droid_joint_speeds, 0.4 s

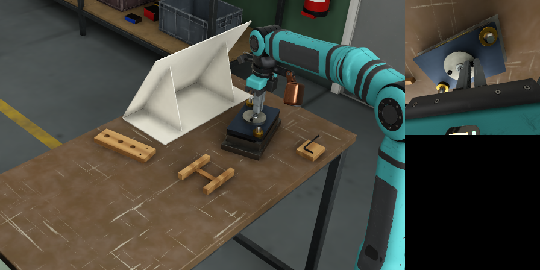R joints 30 2 103 0 75 150, 592 -302 908, 1 0 -100, 0 -100 0, 8. Camera -39 1036 1831, 43 -70 -58, -83 -56 6

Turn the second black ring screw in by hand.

[0.00, 0.00, -0.01, 0.00, 0.01, -0.73, 0.79]
